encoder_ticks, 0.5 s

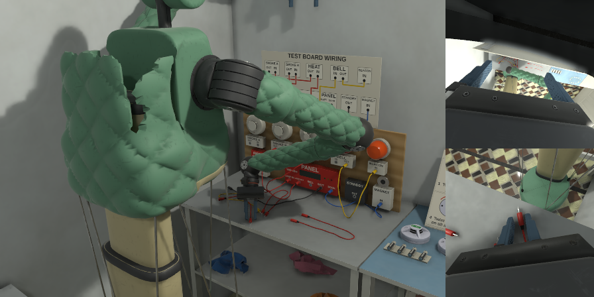R joints 64 18 -114 101 86 -86 -126, 436 7 19, -47 -33 -82, -57 82 0, 24. L joints 126 18 -108 68 123 -97 47, 882 35 813, 0 0 -100, 0 -100 0, 110. Torso joints 923. Camera -861 -1030 921, 70 63 -34, 65 -76 -6
2779,2252,754,3201,3030,1068,611,24,3476,2251,814,2825,3447,947,2582,110,923

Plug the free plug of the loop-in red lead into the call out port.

2776,2254,753,3201,3028,1070,610,0,3476,2251,814,2825,3447,947,2582,110,923
